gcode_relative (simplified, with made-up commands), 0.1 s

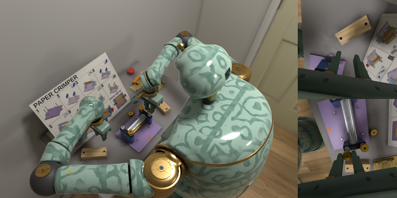R 351 -57 132, 1 0 -100, 100 -1 1, 23. L 436 181 117, 0 0 -100, 100 -1 0, 33. Base. Camera -37 448 996, 39 -50 -78, -78 -62 1

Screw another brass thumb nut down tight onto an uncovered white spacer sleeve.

T1 G91 G1 X-0.1 Y0.0 Z-6.0 A0.0 B0.3 C0.0 S11.8
